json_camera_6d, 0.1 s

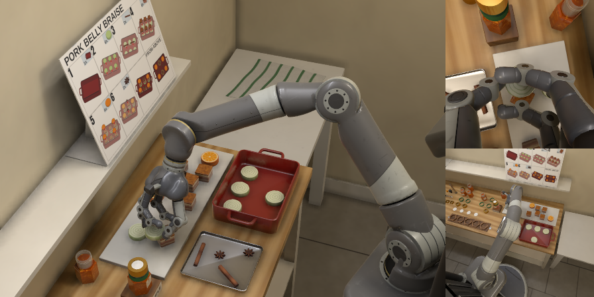R -175 208 1709, -27 90 34, -81 -40 42, 48, tips 0 -34 176, 30 -21 141, 0 37 180, -30 -21 141. Base. Camera 1376, -1 -76 -65
{"arm": {"position": [-0.175, 0.208, 1.709], "rotation": [-0.515, 0.168, -0.840, -0.814, -0.402, 0.419], "gripper": 0.048, "thumb": [0.000, -0.034, 0.176], "index": [0.030, -0.021, 0.141], "middle": [0.000, 0.037, 0.180], "ring": [-0.030, -0.021, 0.141]}, "base": [0.000, 0.000, 0.000]}

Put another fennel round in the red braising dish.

{"arm": {"position": [-0.125, 0.191, 1.726], "rotation": [-0.370, 0.220, -0.902, -0.910, -0.280, 0.305], "gripper": 0.033, "thumb": [0.000, -0.030, 0.175], "index": [0.030, -0.021, 0.141], "middle": [0.000, 0.030, 0.179], "ring": [-0.030, -0.021, 0.141]}, "base": [0.000, 0.000, 0.000]}
